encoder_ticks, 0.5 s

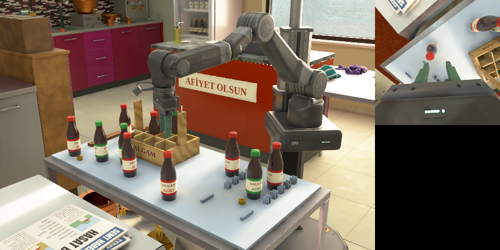R joints 52 60 35 0 85 21, 444 -594 250, -1 0 -100, -95 -30 1, 43. Torso joints 499. Base. Camera 1703 -574 724, -94 4 -34, 5 100 -2
2637,2734,2442,2045,3019,2282,43,499,0,0,2048

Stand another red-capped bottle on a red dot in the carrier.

2617,2773,2430,2047,2990,2302,43,499,0,0,2048
